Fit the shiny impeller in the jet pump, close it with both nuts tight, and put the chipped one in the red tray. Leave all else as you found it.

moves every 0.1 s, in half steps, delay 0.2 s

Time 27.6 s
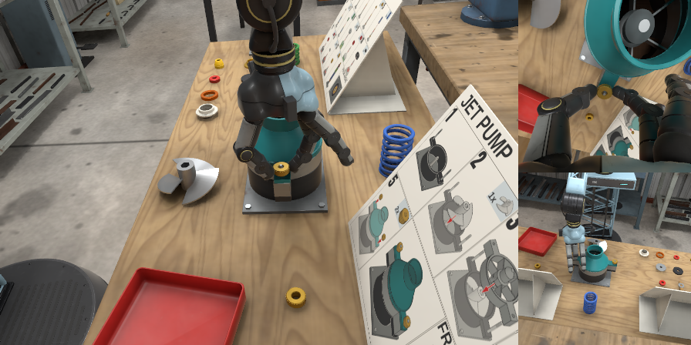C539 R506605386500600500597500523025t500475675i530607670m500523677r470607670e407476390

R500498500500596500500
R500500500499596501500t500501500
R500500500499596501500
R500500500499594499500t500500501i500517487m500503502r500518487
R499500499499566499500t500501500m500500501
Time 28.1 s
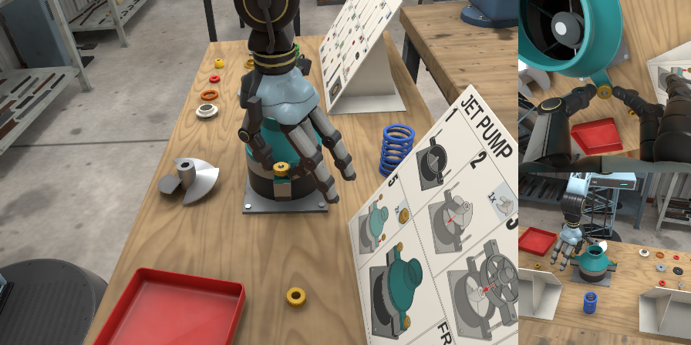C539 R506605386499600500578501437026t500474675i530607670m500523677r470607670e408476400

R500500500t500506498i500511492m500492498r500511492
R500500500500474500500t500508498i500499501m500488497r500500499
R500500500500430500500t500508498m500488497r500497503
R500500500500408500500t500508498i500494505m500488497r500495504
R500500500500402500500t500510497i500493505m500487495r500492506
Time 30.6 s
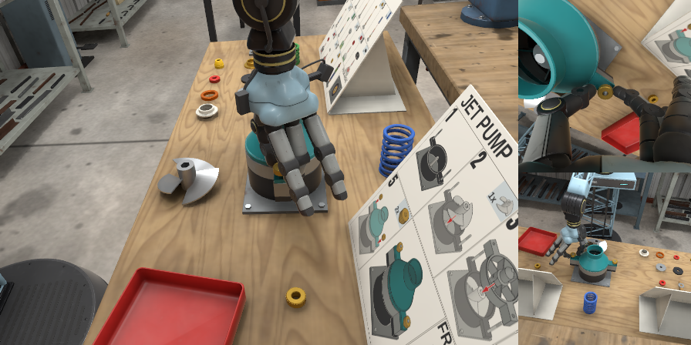C539 R506605386500600500548501413028t500473676i530618663m500525678r470618663e409477406

R501500501500500500500t500502500i500503497m500499500r500507494
R500500500500502500500t500501500i500502498r500507494
R499500499500492500500t500509497i500499500m500486496r500502498
R499500499500454500500t500519493i500497503m500472489r500496503
R500500500500420500500t500525490i500494505m500463482r500492507
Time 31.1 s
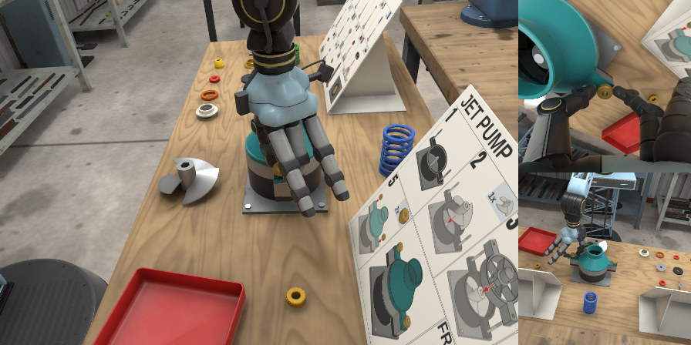C539 R506605386500600501549501413027t500474676i530622659m500524678r470624658e409477406

R499498501500404500500t500518493i500492506m500472487r500492506
R499498501500402500500t500515495i500492506m500476491r500492506
R500498500500404500500t500513496i500493505m500478492r500492506
R500498500501404499500t500512496i500494504m500480492r500492505
R499500501503404500500t500511496i500495503m500481493r500492505
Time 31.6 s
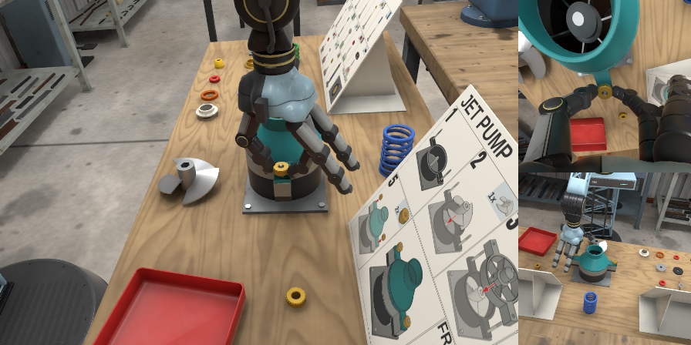C539 R506605386500600500596500471020t500477675i530612667m500521677r470613666e408476398

R499500501501404501500t500510497i500496503m500484494r500494504
R501500501500422500500t500505498i500499500m500491497r500499501
R499500501500458500500t500501500i500502499m500499500r500504498
R499500501500504500500t500500499i500503498m500501500
R500500500500554500500t500499500
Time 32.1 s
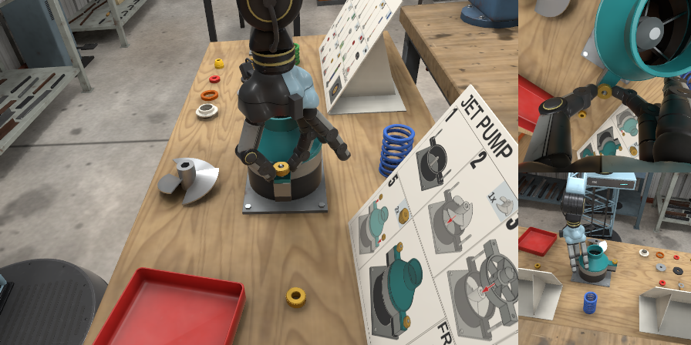C539 R506605386500600500588500548021t500476675i530606671m500521677r470606672e407476388

R500500500500586500500m500501500
R500500500500596500500t500499500i500502499r500501499
R500500500500598500500
R500500500500598500500r500500499
R500498500500596500500i500500499m500500499
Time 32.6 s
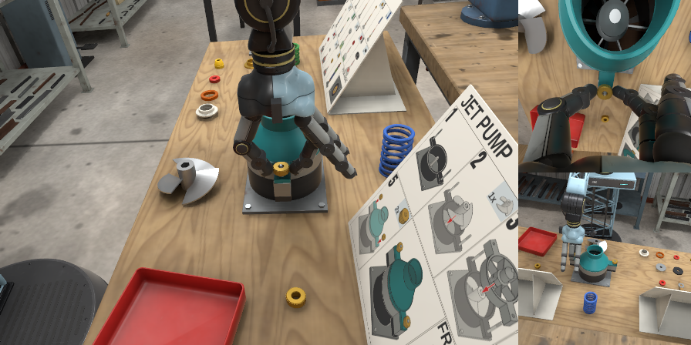C539 R506605386500600500599500490025t500475675i530608670m500524678r470609669e407476394

R500498500499596501500
R500500500499596501500t500499501i500504497m500501500r500505497
R500500500499572499500t500502501i500517487m500502501r500516488
R499500499499534499500t500509497i500512491m500486495r500511492
R499500499500484500500t500520492i500501499m500470487r500501499
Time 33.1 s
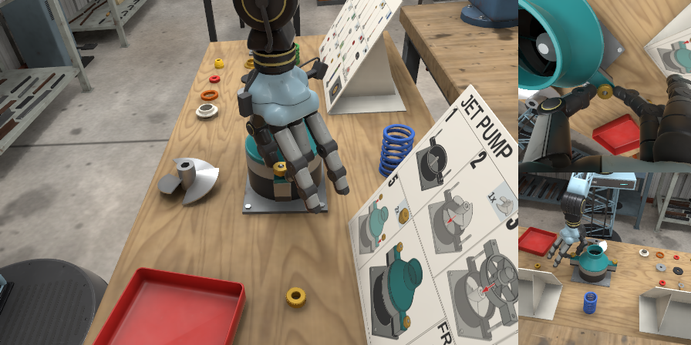C539 R506605386500600500555500416027t500474675i530611668m500524677r470612667e409477405

R500500500500436500500t500525489i500493506m500462482r500493505
R500498500500410500500t500520492i500492506m500470487r500492506
R500498500500404500500t500518493i500492506m500472489r500492506
R501498501500402500500t500516494i500492505m500475490r500492505
R500498500501402501500t500515495i500492505m500477491r500492505e494500451
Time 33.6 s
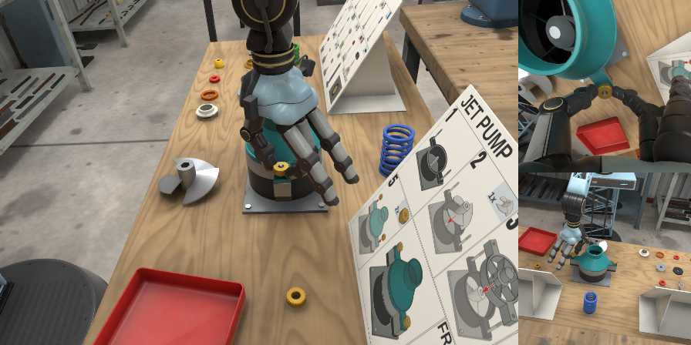C539 R506605386500600500583500444020t500478675i530613666m500521676r470614666e408476402

R500500500501404501500t500513495i500493504m500478492r500492505
R500500503503404500500i500493504m500480493r500492505
R500500503501406499500t500510497m500484495
R499500501500436500500t500504499i500500501m500493498r500500499
R500500503500474500500t500499500i500504498m500500499r500505497
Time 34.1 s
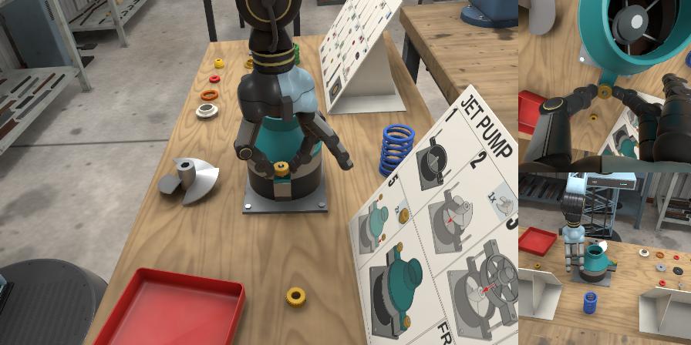C539 R506605386500600500595500531020t500477675i530603673m500521677r470602673e407476391

R500502503500526500500m500500499
R499502501500570500500i500505497m500501500
R500500500500592500500t500500499i500504497m500501500
R500498500500598500500i500504497
R500498497500598500500
